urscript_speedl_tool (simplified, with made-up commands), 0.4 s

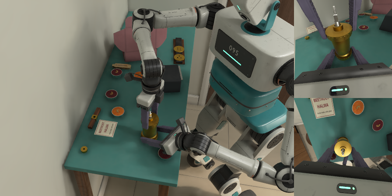R 21 912 772, 0 100 0, 46 0 89, 69. L 24 1005 769, -67 50 55, 64 0 77, 69. Base. Camera 1025, 1 72 70, 100 -1 0

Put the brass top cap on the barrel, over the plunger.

right: speedl(in_tool([0.002, -0.001, 0.000, 0.00, 0.00, 1.37]), a=5)
right: rq_move(96)
left: speedl(in_tool([0.000, 0.000, 0.000, 0.00, 0.00, 0.00]), a=5)
left: rq_move(137)
set_base([0.000, 0.000, 0.000])
